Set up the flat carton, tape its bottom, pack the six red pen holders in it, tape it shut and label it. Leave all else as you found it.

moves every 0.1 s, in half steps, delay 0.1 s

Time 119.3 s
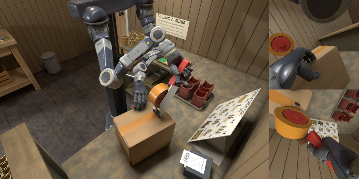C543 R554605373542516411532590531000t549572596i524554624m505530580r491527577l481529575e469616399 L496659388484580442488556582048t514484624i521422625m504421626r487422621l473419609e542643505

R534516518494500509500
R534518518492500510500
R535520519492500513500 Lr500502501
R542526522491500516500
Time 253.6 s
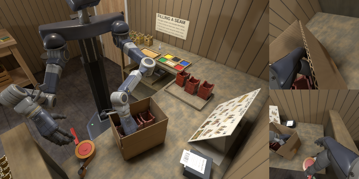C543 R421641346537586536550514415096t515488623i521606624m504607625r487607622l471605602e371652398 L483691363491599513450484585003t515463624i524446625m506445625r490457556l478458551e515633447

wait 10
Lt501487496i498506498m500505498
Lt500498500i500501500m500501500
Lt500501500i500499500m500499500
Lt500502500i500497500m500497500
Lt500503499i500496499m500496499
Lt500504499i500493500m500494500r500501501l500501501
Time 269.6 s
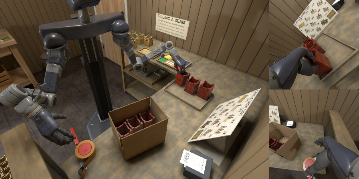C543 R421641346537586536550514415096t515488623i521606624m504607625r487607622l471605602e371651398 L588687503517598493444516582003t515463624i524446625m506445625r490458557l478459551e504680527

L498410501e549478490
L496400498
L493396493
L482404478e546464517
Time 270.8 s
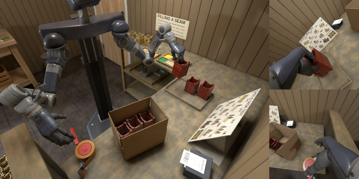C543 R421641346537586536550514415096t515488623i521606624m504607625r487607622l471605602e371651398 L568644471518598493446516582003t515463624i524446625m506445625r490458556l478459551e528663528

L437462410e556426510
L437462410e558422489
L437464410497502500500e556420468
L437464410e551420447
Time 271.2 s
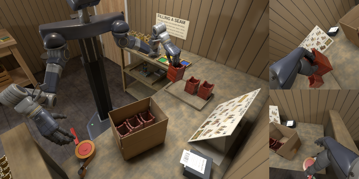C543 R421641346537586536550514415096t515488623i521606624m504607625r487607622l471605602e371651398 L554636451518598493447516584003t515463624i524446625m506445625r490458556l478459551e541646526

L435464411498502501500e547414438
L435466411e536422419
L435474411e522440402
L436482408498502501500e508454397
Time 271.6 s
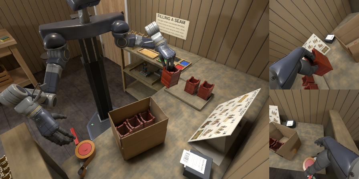C543 R421641346537586536550514415096t515488623i521606624m504607625r487607622l471605602e371652398 L541629431517598492448516584003t515463624i524446625m506445625r490458556l478459551e549629508

L436488408e496464393
L435494407499502498500e487466394
L433496408499502498500e479468400
L433496408e471474403
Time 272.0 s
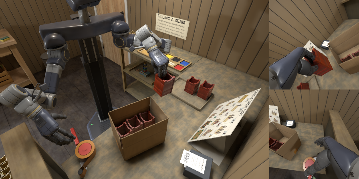C543 R421641346537586536550514415096t515488623i521606624m504607625r487607622l471605602e371652398 L527627409517598492449516585003t515463624i524446625m506445625r490458556l478459551e546621485

L433498408497502500500e461474405
L438498411e458476415
L443498418499502498500
L450500432500504500500
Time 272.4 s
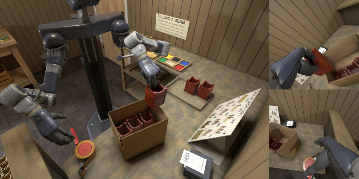C543 R421641346537586536550514415096t515488623i521606624m504607625r487607622l471605602e371651398 L515627391517598492450516585003t515463624i524446625m506445625r490458556l478459551e540616470

L464496452
L481496472
L494498492
hold
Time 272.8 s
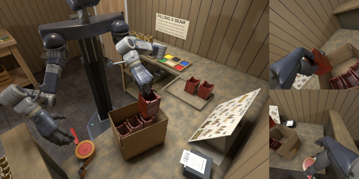C543 R421641346537586536550514415096t515488623i521606624m504607625r487607622l471605602e371652398 L506627378517598492452515586003t515463624i524446625m506445625r490458556l478459551e532614459

L502500506497500500500
L501498504
L500498503
hold
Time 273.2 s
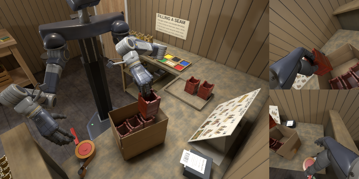C543 R421641346537586536550514415096t515488623i521606624m504607625r487607622l471605602e371652398 L506627379517598491452517586003t515463624i524446625m506445625r490458556l478459551e533614460

hold
L501498504
hold
hold
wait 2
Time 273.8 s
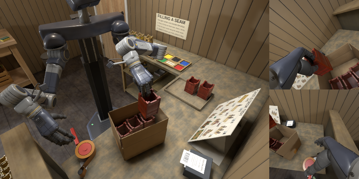C543 R421641346537586536550514415096t515488623i521606624m504607625r487607622l471605602e371652398 L506627379517598491452517586003t515463624i524446625m506445625r490458556l478459551e533614460

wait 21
Lt504479491i497511496m499510495r500499500
hold
hold
hold
hold
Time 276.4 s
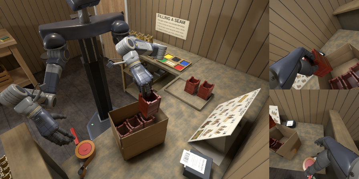C543 R421641346537586536550514415096t515488623i521606624m504607625r487607622l471605602e371652398 L506627379517598491452517586002t516462624i523445626m505445625r490457556l478459551e533614460

hold
hold
hold
Lt503480492m500511495
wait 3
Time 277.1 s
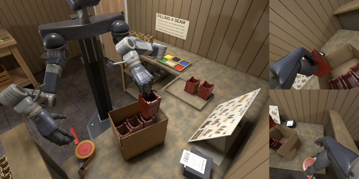C543 R421641346537586536550514415096t515488623i521606624m504607625r487607622l471605602e371652398 L506627379517598491452517586002t516462624i523445626m506445626r490457556l478459551e533614460

hold
hold
hold
hold
hold
Lt502480492i498512495
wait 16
Lt501480491
hold
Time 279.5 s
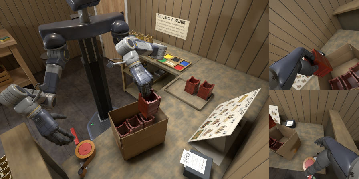C543 R421641346537586536550514415096t515488623i521606624m504607625r487607622l471605602e371652398 L506627379517598491452517586002t515462624i523445626m506445626r490457556l478459551e533614460

hold
hold
hold
hold
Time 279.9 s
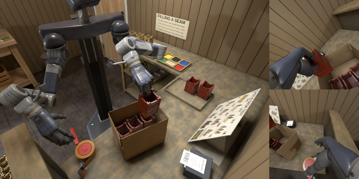C543 R421641346537586536550514415096t515488623i521606624m504607625r487607622l471605602e371652398 L506627379517598491452517586002t515463623i523445626m506445626r490457556l478459551e533614460

hold
hold
hold
hold
hold
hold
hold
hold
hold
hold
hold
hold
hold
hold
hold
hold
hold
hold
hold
Lt502481493m500511494
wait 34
Lt503480492i499510496
hold
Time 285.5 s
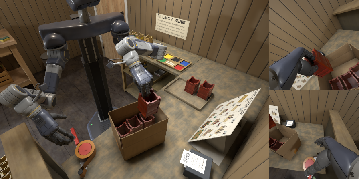C543 R421641346537586536550514415096t515488623i521606624m504607625r487607622l471605602e371652398 L506627379517598491452517586003t515463624i523446626m507445625r490457556l478459551e533614460

hold
hold
hold
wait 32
Lt504479492i497511496
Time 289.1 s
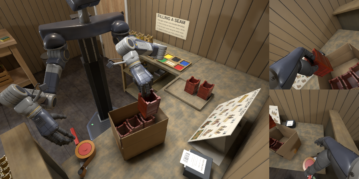C543 R421641346537586536550514415096t515488623i521606624m504607625r487607622l471605602e371652398 L506627379517598491452517586003t516463624i524446625m507445625r490457556l478459551e533614460

hold
hold
hold
hold
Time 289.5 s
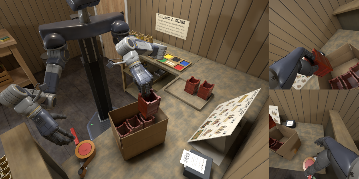C543 R421641346537586536550514415096t515488623i521606624m504607625r487607622l471605602e371652398 L506627379517598491452517586002t516463624i524446626m507445625r490457556l478459551e533614460

hold
hold
hold
hold
hold
hold
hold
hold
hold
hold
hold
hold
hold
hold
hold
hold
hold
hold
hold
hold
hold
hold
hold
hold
Lt502480492
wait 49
Lt503480492i497512494
hold
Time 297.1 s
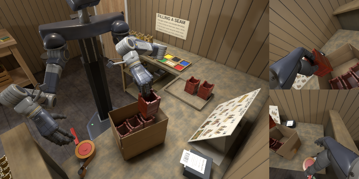C543 R421641346537586536550514415096t515488623i521606624m504607625r487607622l471605602e371652398 L506627379517598491452517586002t516463624i524446626m507445625r490457556l478459551e533614460

L504506502500502500500
L510522503499506498500
L518544502499510498500e516532523
L526564499499512498500e520544532
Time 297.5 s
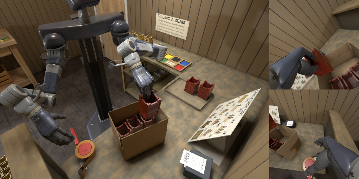C543 R421641346537586536550514415096t515488623i521606624m504607625r487607622l471605602e371651399 L508633379517598490456517588002t516463624i524446625m507445625r490457556l478459551e535618462

L532578497499510498500e520550535
L534588496501506502500e515550531
L528592495504504502500
L519596496
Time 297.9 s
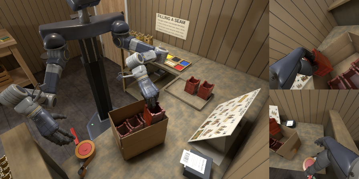C543 R421641346537586536550514415096t515488623i521606624m504607625r487607622l471605602e371652398 L515652377516598490460515590002t516463624i524446625m507445625r490457556l478459551e538629469

L510598500
L504598502e494550519
L500592503500500500500e491542516
L498582504e489538512
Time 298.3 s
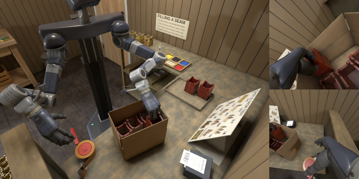C543 R421641346537586536550514415096t515488623i521606624m504607625r487607622l471605602e371651398 L517673377516598491461515591002t516463624i524446625m507445625r490457556l478459551e537641474

L498566504e490532510
L499548506e493524507
L499534506i497511496
L499524506
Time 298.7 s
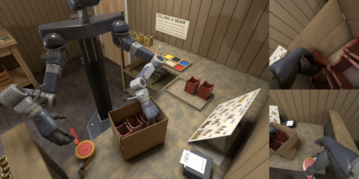C543 R421641346537586536550514415096t515488623i521606624m504607625r487607622l471605602e371652398 L517685377516598491461515591002t516463624i524446625m507445625r490457556l478459551e535646476

L497520507
L498518504
L500512503
hold
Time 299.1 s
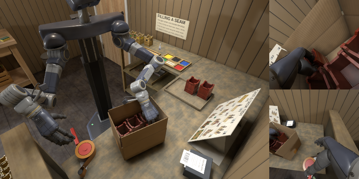C543 R421641346537586536550514415096t515488623i521606624m504607625r487607622l471605602e371652398 L516689378515599493461513591002t516463624i523445626m507446625r490457556l478459551e534648476

hold
hold
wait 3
L500498503500500500500
hold
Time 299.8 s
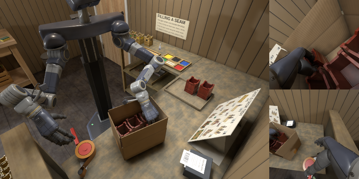C543 R421641346537586536550514415096t515488623i521606624m504607625r487607622l471605602e371652398 L516689378515599493460512591002t516463624i523445626m507446625r490457556l478459551e534647476

hold
hold
hold
L500498503t501490497i499506498m499505498
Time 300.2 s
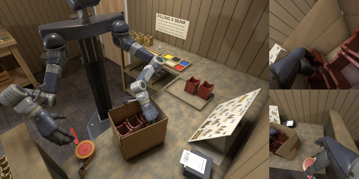C543 R421641346537586536550514415096t515488623i521606624m504607625r487607622l471605602e371652398 L516689378515599494460512591002t516463624i523445626m507446625r490457556l478459551e534648476

Lt499500500i500501500m500501500
Lt500502500i500499500m500499500
Lt500502500i500497500m500497500
Lt500503500i500496500m500496500
Lt500505500i500492500m500493500r500501502l500501501
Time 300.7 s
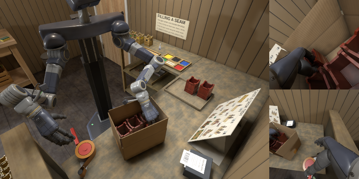C543 R421641346537586536550514415096t515488623i521606624m504607625r487607622l471605602e371652398 L516689378515599494460512591008t516466624i523443626m507443626r490457556l478459551e534647476

Lt500506500i500495500r500502504l500501504
Lt499505500m500497500r500501503l500501503
Lr500501506l501501506
Lt499502500
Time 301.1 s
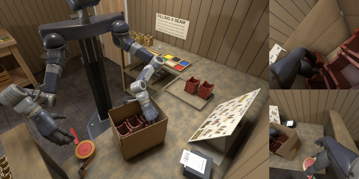C543 R421641346537586536550514415096t515488623i521606624m504607625r487607622l471605602e371652398 L516689378515599494461512591019t516471624i523438626m507438626r490459560l478460555e534647476

L500500503497500500500r500501505
L500502503496500498500r500500502l500500502
Lt499501500r500500502
L500502503496500498500r500500501
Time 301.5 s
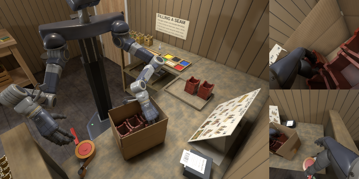C543 R421641346537586536550514415096t515488623i521606624m504607625r487607622l471605602e371652398 L516689378515599493461513591019t515472624i523438626m507438626r490459566l478461559e534648476

L500502503
Lt499500501
L500498503
L500492503
L500482503
L500470503t500499500
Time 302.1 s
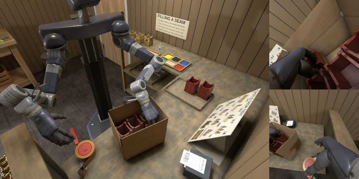C543 R421641346537586536550514415096t515488623i521606624m504607625r487607622l471605602e371652398 L516687378516598492461513591020t514472625i523438626m507438626r490459566l478461559e535647476

L494460502498498501500t500498499
L485454496500498503500t500498499
L469460487505496507500t500497500e491470460
L449470479510492510500
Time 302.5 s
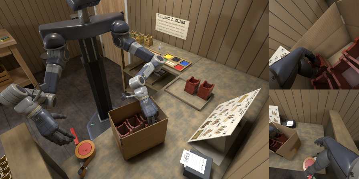C543 R421641346537586536550514415096t515488623i521606624m504607625r487607622l471605602e371652398 L513678376513599493459512590018t514470624i523438626m507438626r490459566l478461559e534643472

L429482472515490514500
L413494466517488517500
L409500464517488520500
L414504468515488519500e433480432
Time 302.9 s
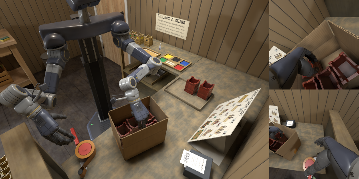C543 R421641346537586536550514415096t515488623i521606624m504607625r487607622l471605602e371652398 L495677369500600506451495587016t515468625i523438626m507438626r490459566l478461559e523639456

L430502473513490515500e442478445
L449500482510492510500
L469500490505496507500
hold
